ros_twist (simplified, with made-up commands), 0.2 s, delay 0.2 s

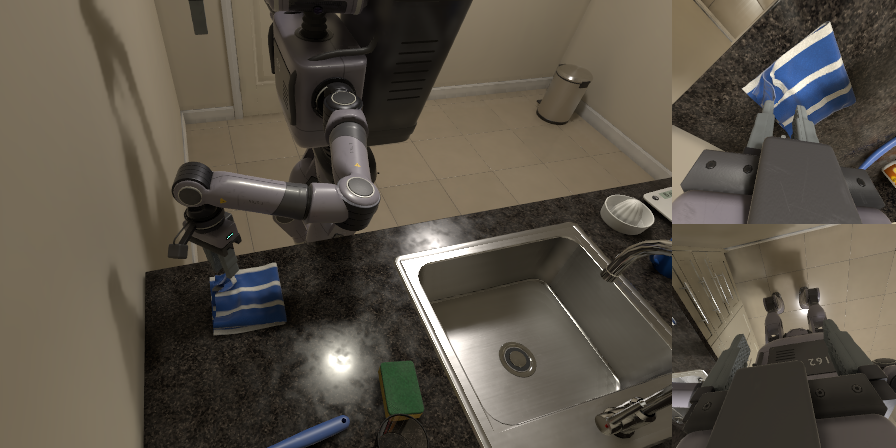R 341 22 1274, 0 0 -100, 0 -100 0, 94. L 373 524 987, -11 14 -98, -66 73 18, 26. Camera 346 1049 1677, -24 -63 -74, -96 28 7

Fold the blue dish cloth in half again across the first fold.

right_twist: {linear: {x: 0.000, y: 0.000, z: 0.000}, angular: {x: 0.00, y: 0.00, z: 0.00}}
right_gripper: {position: 0.094}
left_twist: {linear: {x: -0.015, y: 0.017, z: 0.001}, angular: {x: -0.14, y: -0.13, z: 0.00}}
left_gripper: {position: 0.026}
